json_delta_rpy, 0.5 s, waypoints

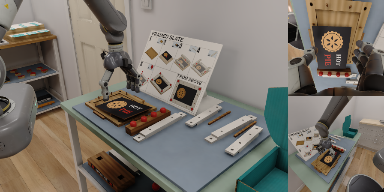R 458 361 95, 1 -3 -100, 90 43 0, 117, tips 0 -71 176, 30 69 178, 0 69 178, -30 69 178. Base. Camera 298 -665 563, 22 87 -43, 96 -27 -4

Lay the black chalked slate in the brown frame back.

{"arm": {"position": {"x": 3.5, "y": -31.2, "z": -1.1}, "rotation": {"roll": -4.0, "pitch": 0.3, "yaw": 1.2}, "grip": 0.78, "thumb": {"thumb_x": 0.0, "thumb_y": -1.2, "thumb_z": -0.1}, "index": {"index_x": 0.0, "index_y": 0.5, "index_z": -0.1}, "middle": {"middle_x": 0.0, "middle_y": 0.5, "middle_z": -0.1}, "ring": {"ring_x": 0.0, "ring_y": 0.5, "ring_z": -0.1}}, "base": {"forward": 0.1, "left": 0.0, "turn_left": 0.0}}
